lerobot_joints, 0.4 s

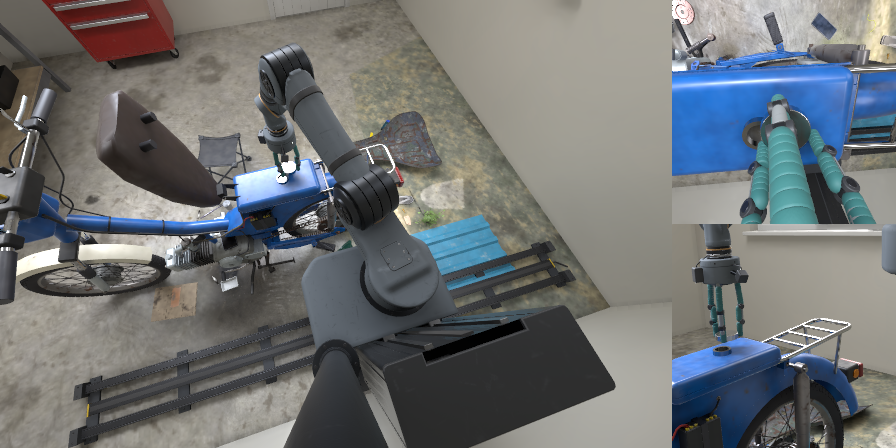R joints -10 -8 64 84 -9 37 -32, 622 164 42, 0 1 -100, 65 -76 -1, 58. Torso joints 787. Camera -3 151 852, 38 -11 -92, -28 -96 0
{"j1.pos": -10.0, "j2.pos": -8.3, "j3.pos": 63.7, "j4.pos": 83.8, "j5.pos": -8.8, "j6.pos": 37.3, "j7.pos": -32.1, "grip.pos": 45, "t1.pos": 787.1}

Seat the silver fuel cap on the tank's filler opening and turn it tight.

{"j1.pos": -12.9, "j2.pos": -9.8, "j3.pos": 64.1, "j4.pos": 86.4, "j5.pos": -7.9, "j6.pos": 34.0, "j7.pos": -26.9, "grip.pos": 36, "t1.pos": 787.1}
